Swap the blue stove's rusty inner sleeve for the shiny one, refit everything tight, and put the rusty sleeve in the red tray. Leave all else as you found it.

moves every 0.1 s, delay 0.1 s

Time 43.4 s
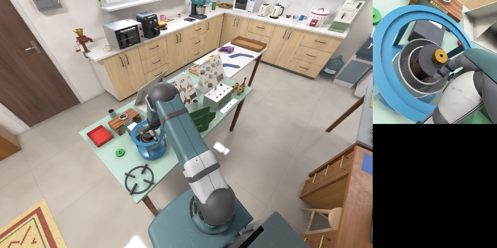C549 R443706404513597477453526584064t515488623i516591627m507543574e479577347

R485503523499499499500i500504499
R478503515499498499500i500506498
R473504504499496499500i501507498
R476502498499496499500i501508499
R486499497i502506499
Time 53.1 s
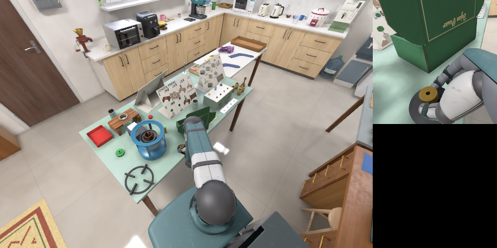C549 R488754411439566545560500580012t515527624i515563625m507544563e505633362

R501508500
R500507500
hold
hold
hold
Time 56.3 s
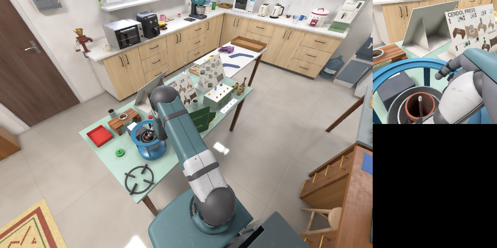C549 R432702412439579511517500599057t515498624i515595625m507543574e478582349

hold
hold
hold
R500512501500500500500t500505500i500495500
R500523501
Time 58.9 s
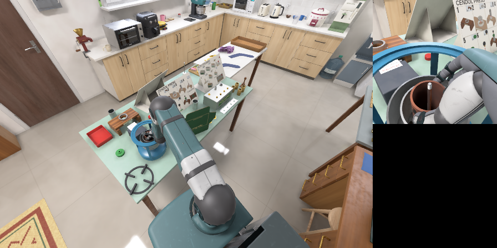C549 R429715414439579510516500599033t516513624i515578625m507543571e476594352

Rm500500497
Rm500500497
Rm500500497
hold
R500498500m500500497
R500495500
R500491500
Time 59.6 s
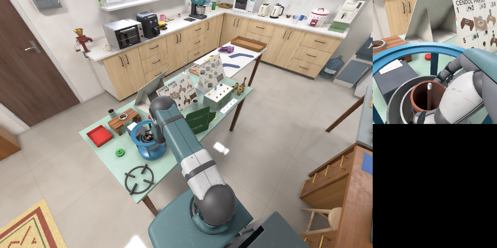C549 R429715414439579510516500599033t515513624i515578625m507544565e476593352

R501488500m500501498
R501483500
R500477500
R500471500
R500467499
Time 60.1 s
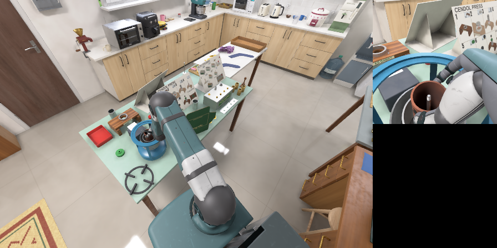C549 R430705414439579510516500599034t515513624i515578625m507545563e477584349

R500465499
R499465500
R499465500
R500465500
R500473500
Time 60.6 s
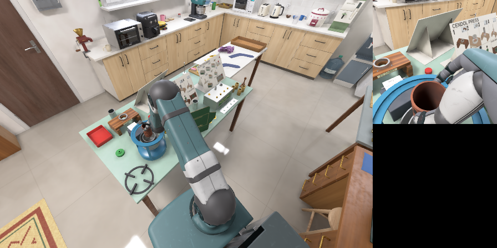C549 R430687414439579510516500599034t515513624i515578625m507545563e481568342

R499487500
hold
hold
R500500500
R504497498
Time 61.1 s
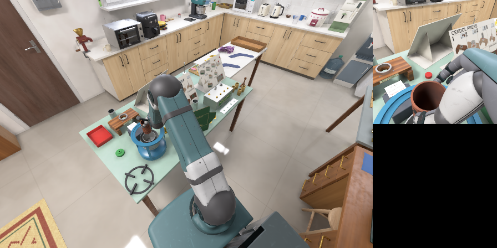C549 R430682414439579510516500599034t515513624i515578625m507545563e482566341

R511494495500501500500
R520489492500503500500
R528484488500504500500
R536482484500505500500
R542481481500506500500
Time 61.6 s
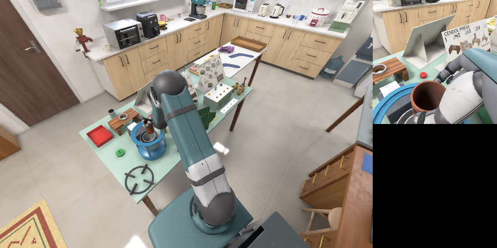C549 R439676410440579513520500598034t515513624i515578625m507545563e488558337

R546485480500507500500
R548490478500507500500
R545503480500507500500
R539521483500507500500
R528538489500505500500
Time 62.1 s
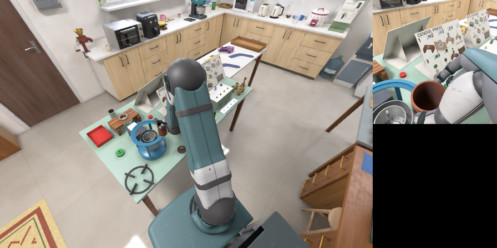C549 R463673400441578521533499594034t515513624i515578625m507545563e497552335

R516548495
R507552498500501500500
R503553499
R501553500
R501553500
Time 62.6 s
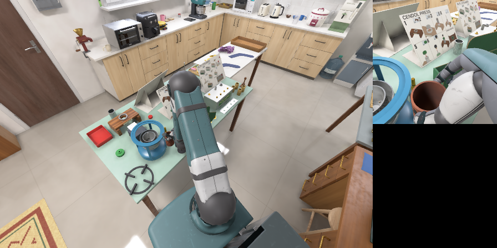C549 R469699397442578523536499593034t515513624i515578625m507545563e493575352

R501553500
R501553500
R501549500
R501543500
R501534500
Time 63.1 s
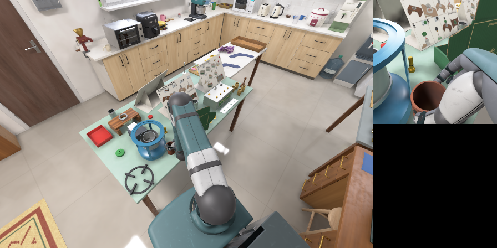C549 R469727397442578523536500593034t515513624i515578625m507545563e491602360

R502526500
R502519500
R501514500
R501511500
R501508500
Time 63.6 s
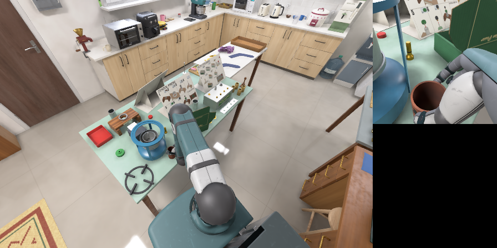C549 R469739397442578523536499593034t515513624i515578625m507545563e490613361

R501505500
hold
R500501500500500500500
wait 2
R500500500t500509499i501492499
Rt499500500i500499500
Rt500498500i500502500
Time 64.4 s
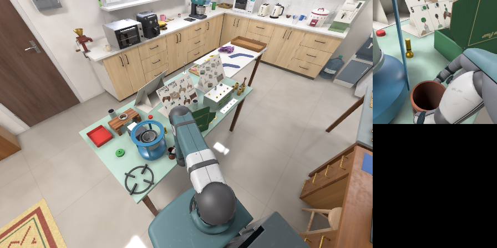C549 R469741397442578523536499593035t515512624i515579625m507545563e491614361

R500498500t500496500i500504500
R500491500t500490500i500511500m500499503
R500482500t500485500i500517500m500500506
R501471500500499499500t500489500i500513500m500499507
R502463502500499498500t500495500i501506500m500500506
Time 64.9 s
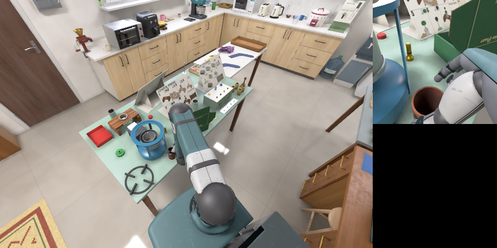C549 R470734397443579523536499593057t515498624i514595625m507544568e491606361

R507456508499499496500m500500505
R513453513498499494500t500501500
R516452515497499493500m500500502
R517452516497499492500
R517452517497498492500
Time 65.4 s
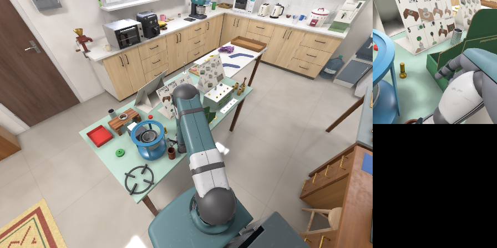C549 R477709403451585519534498594057t515498624i515596626m507544574e498579355

R517452517497498492500
R518452517496498492500m500500501
R518453517497498493500
R517455516497499494500
R516460514498500496500
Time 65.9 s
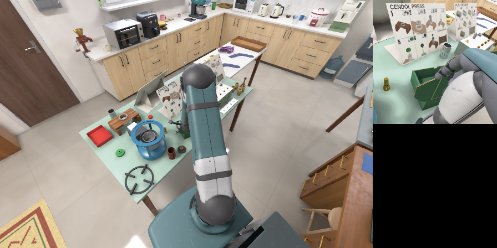C549 R486684412462592513531500595057t515498624i515596626m507544574e506556342

R510475509499500498500
hold
hold
hold
hold
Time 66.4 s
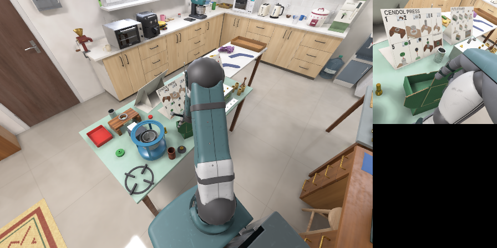C549 R489678414464593512531500595057t515498624i515596626m507544574e508553338

B500500497
B500500490
B500500482
B500500475
B500500469
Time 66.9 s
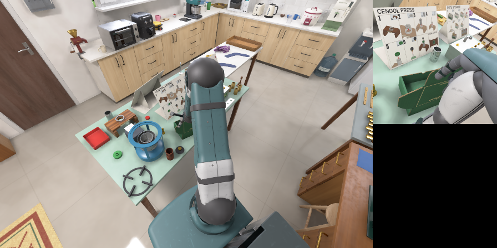C549 R489678414464593512531500595057t515498624i515596626m507544574e508553338

R501500500 B500500463
B500500456
B500500450
B500500445
B500500440
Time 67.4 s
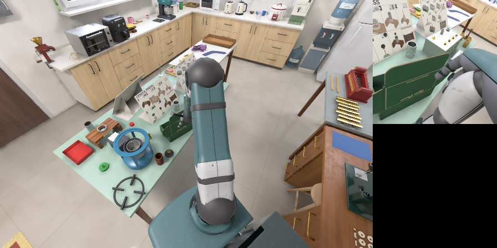C549 R489678414464593512531500595057t515498624i515596626m507544574e508553338

R501500500500500500500 B500500434
B500500430
B500500427
B500500424
R500499500 B500500420
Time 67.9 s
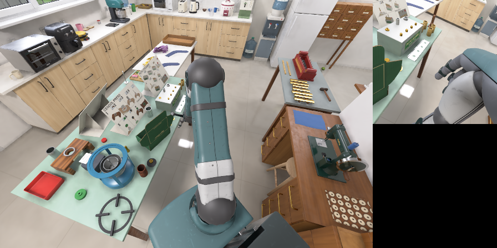C549 R489678414464593512531500595057t515498624i515596626m507544574e508553338

B500500418
B500500417
B500500416
B500500414
B500500415
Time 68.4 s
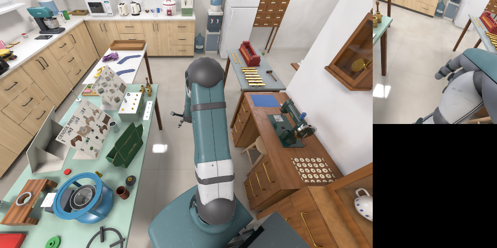C549 R489678414464593512531500595057t515498624i515596626m507544574e508553338

B500500416
B500500418
B500500418
B500500421
B500500424
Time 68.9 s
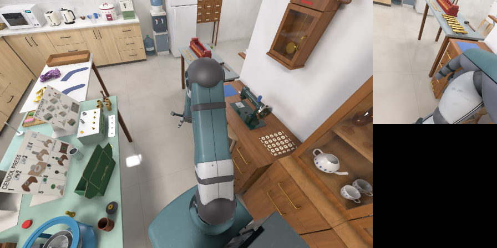C549 R489678414464593512531500595057t515498624i515596626m507544574e508553338

B500500429
B500500432
B500500437
B500500442
R500500500 B500500447
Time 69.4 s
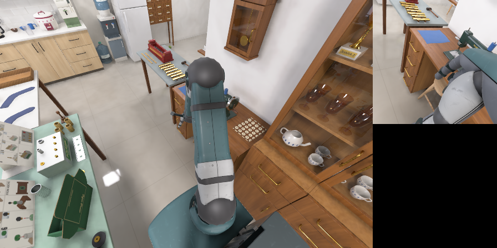C549 R489678414464593512531500595057t515498624i515596626m507544574e508553338

B500500453
B500500460
R500500500 B500500466
B500500473
B500500479
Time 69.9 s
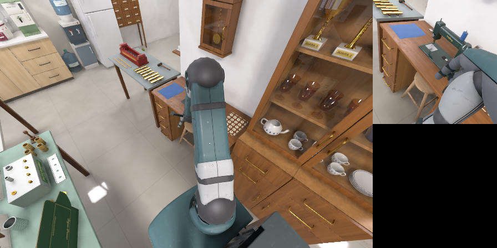C549 R489678414464593512531500595057t515498624i515596626m507544574e508553338

R499500500 B500500486
R499500499
B501500501
B504500509
B507500517
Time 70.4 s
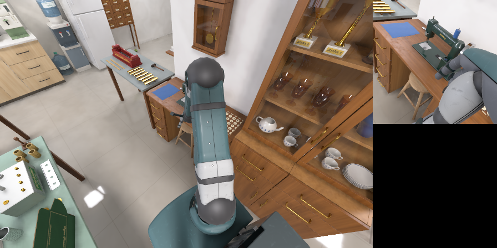C549 R489677414464593512531500595057t515498624i515596626m507544574e508553338

B510500526
R499500501 B513500533
R499500500 B517501540
B520501547
B522501553
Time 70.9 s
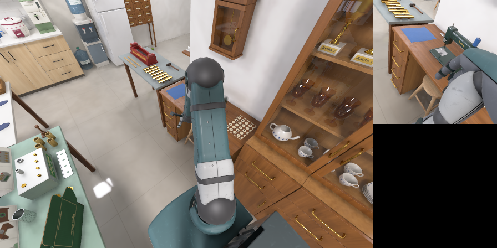C549 R488678414464593512531500595057t515498624i515596626m507544574e508553338

R499500500 B525501558
B527502564
R499500500 B529502569
B531502572
B532502575
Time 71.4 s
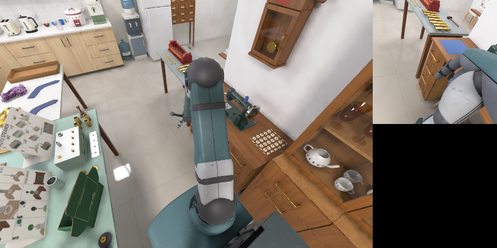C549 R488678414464593512531500595057t515498624i515596626m507544574e508553338

R499500500500499500500 B533503580
B535503583
R499500499500500500500 B535503582
R500500500 B535503582
B535503582
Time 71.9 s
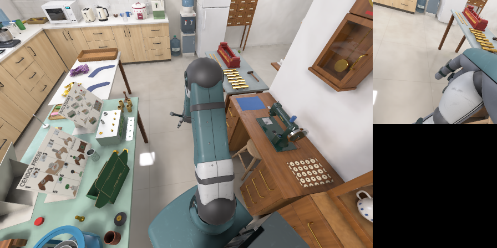C549 R488678414464593511531500595057t515498624i515596626m507544574e508553338

B535503581
B534503580
B533503577
B532503574
B530503571
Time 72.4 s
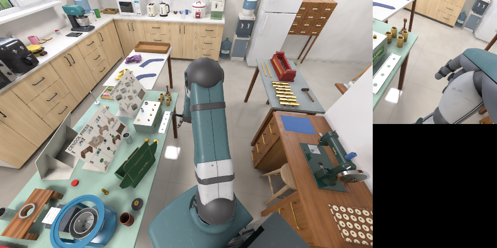C549 R488678414464593512531500595057t515498624i515596626m507544574e508553338

B528502566
B526502560
B524502555
B521502550
R501500500 B518502543
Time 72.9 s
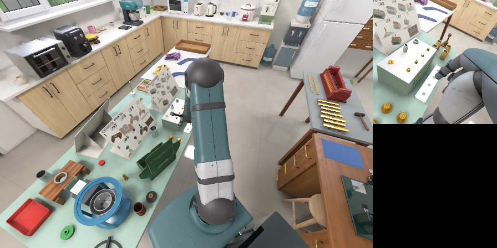C549 R488678414464593512531500595057t515498624i515596626m507544574e508553338

B515501535
B512501528
B509501522
B505501515
R501499499500500500500 B502501508
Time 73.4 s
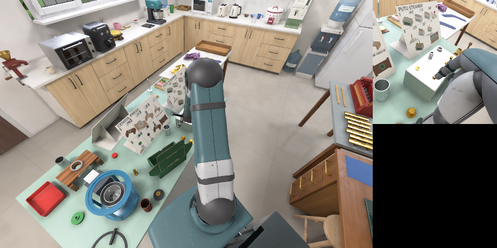C549 R489678414464593512531500595057t515498624i515596626m507544574e508553338

hold
hold
hold
hold
hold
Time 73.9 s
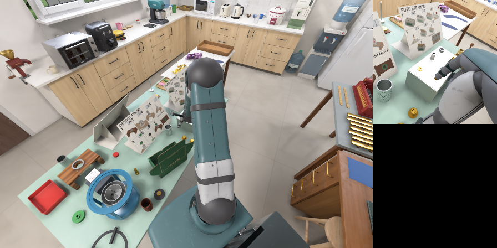C549 R489678414464593512531500595057t515498624i515596626m507544574e508553338

hold
hold
R496509507500499500500 B500500500
R491519514
R486528522500498500500
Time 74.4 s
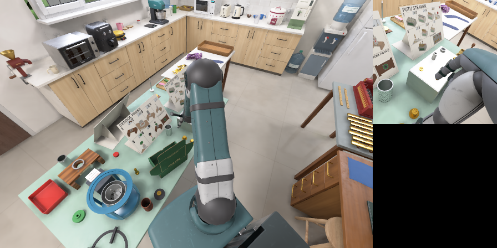C549 R487681417464593511530500595057t515498624i515596626m507544574e507556342

R482534527500497500500
R480538529500497500500
R480539530501498500500
R481540531501498500500
R481540530501498500500
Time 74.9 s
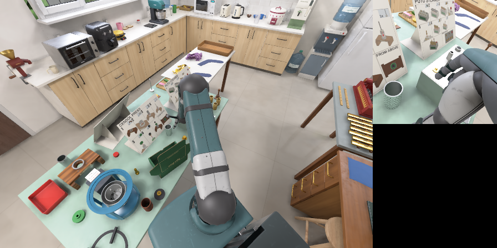C549 R477702432464593509525500597057t515498624i515596626m507544574e501578355

R480540530501498500500
R481539531501498500500
R482537530500498500500
R483534527
R486529522501499500500
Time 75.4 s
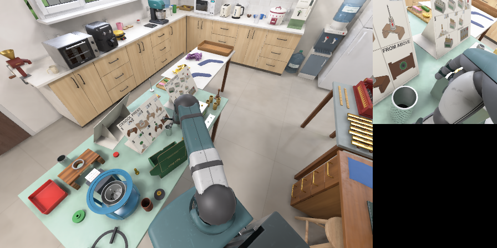C549 R466722447464593507521501598057t515498624i515596626m507544574e496605362

R490522517
R495511509
R499503503501500500500
hold
R500500500
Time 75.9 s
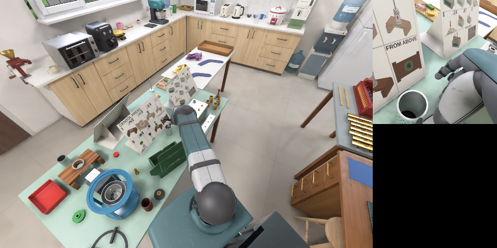C549 R463728452464593507520500598057t515498624i515596626m507544574e495615363

R499502500t500505500i500496500
R495512501500499500500
R491522502i500496500
R491524502500499500500t500501500i500499500
R492520501500499500500t500506500i500494500m500500498
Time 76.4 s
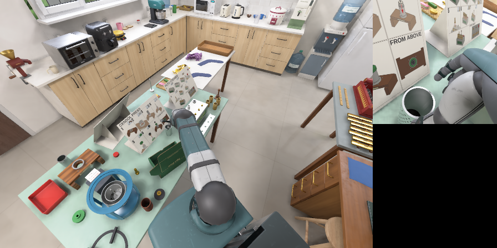C549 R461736453463593507519500598050t515503625i515592626m507544574e494624362

R494515501t500502500i500498500m499500500
R496511500t500509500i500492500m500500498
R498506500t500498500i500502500m500500501
R500502500501500500500i500502500
hold
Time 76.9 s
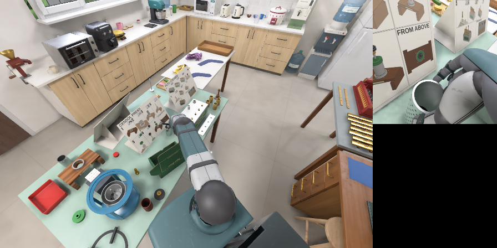C549 R459741453463593507518500598045t515506625i515589626m506543574e494631360

hold
R500500500t500504500i500497500
Rt500504500
Rt500504500i500496500
Rt500503500i500496500
Rt500503500i500496500
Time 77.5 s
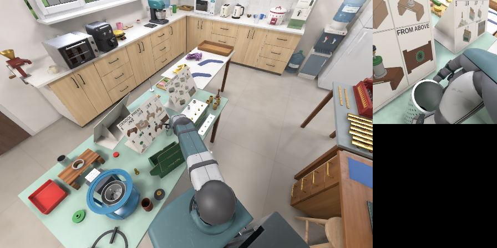C549 R459741453463593507518500598041t515508625i515585626m506544574e494631361

Rt500503500i500496500
Rt500503500i500496500
Rt500503500i500496500
Rt500503500i500495500
Rt500499500i500500499
Rt500505499i500495499m500500499
Rt501512499i501489499m500500497
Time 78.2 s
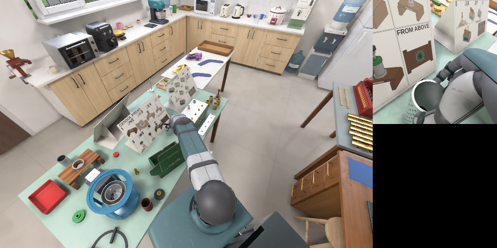C549 R459741453463593507518500598035t515511624i515579625m506544574e494631360

Rt501516498i501485498
Rm500500497
Rt501517498i502483498m500500497
Rm500500497
Ri501483497m500500497
R500499500m500500497
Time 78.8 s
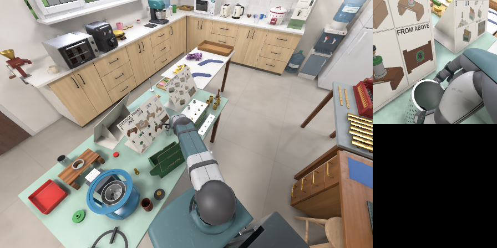C549 R459741453463593507518500598033t515513624i516578626m506544569e494631360

R500496500
R500492500m500500497
R500486500
R500483500
R500488500m500501498
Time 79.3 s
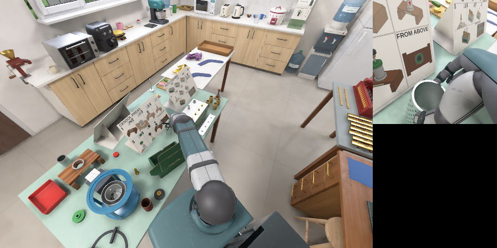C549 R459736453463593507518500598033t515513624i515577625m506544565e493625361

hold
hold
hold
R497495494500499500500
R494489487500498500500
